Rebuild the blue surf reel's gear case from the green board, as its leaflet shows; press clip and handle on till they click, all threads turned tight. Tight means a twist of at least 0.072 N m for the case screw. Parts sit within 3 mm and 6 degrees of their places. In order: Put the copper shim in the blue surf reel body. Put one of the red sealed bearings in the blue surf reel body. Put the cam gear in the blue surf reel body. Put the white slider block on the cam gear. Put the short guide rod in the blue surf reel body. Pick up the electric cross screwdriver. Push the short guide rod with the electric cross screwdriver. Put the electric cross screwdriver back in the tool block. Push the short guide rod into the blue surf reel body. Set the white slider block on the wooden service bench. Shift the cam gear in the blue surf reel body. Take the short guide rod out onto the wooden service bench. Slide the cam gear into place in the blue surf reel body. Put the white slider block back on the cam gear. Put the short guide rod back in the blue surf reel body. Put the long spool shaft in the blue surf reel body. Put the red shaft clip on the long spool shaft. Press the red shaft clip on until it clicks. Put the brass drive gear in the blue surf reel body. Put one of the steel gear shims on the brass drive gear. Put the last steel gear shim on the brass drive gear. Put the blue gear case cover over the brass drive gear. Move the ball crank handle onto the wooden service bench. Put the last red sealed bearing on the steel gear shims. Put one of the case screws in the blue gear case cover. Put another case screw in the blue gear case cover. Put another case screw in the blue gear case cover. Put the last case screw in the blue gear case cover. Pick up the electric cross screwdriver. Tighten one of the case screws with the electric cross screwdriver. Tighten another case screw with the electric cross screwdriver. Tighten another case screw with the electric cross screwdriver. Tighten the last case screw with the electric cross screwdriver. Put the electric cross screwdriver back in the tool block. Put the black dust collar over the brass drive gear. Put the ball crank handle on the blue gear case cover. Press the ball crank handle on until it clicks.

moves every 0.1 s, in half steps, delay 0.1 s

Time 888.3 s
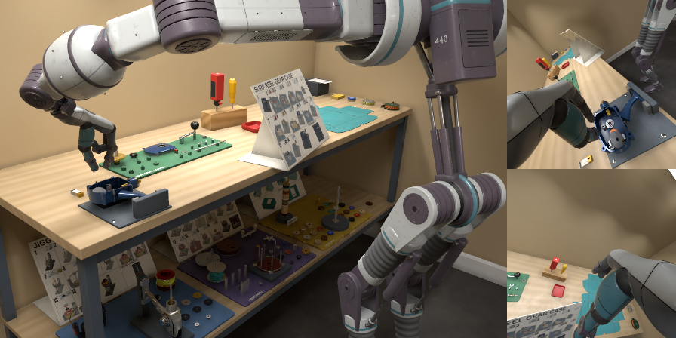C521 R540503693500600500456500590119t521486652i530630654m506630655e645497718 L401617549501600501436502423004t522459653i524424655m509446593e469517487

Lt557444462i507414472m495399553
Lt529434448i512433467m497375519
Lt498444453i511463474m501404484
Lt490468472i508486487
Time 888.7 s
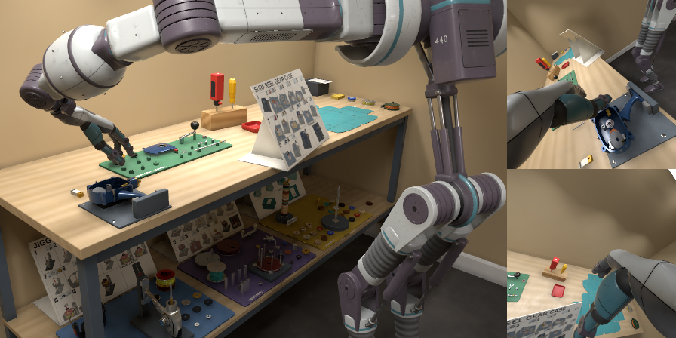C521 R540503693500600500456500590119t521486652i530630654m506630655e645497718 L401617549501600501436502423038t589406620i530338634m504358655e469517487

Lt492490493i504497497m502492493
Lt496504507i502509509m500529517
Lt491515518i502523519m500597515
Lt479521521i503529522m501627468
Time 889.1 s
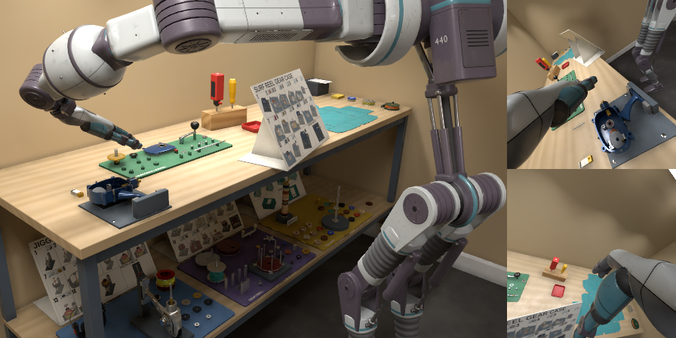C521 R540503693500600500456500590119t521486652i530630654m506630655e645497718 L401617549501600501436502423031t579377595i538327624m506324638e469517487

Lt467521517i503523515m502598434
Li502511507m501540437
Lt478505500i500505502
Lt484504498i499505502m500501491
